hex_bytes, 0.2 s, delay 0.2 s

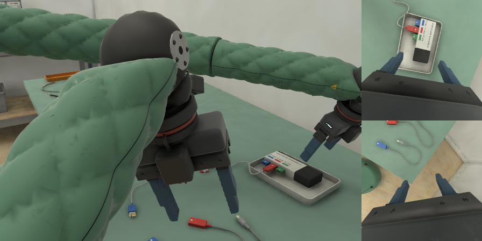R 28 273 351, 31 95 9, 94 -29 -16, 70. L 340 394 725, -25 91 34, 81 0 59, 91. Camera 500, 0 40 92, 100 0 0

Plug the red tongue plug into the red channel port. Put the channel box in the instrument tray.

8027FC8028008017FD5DE8238067CE8018007FD178
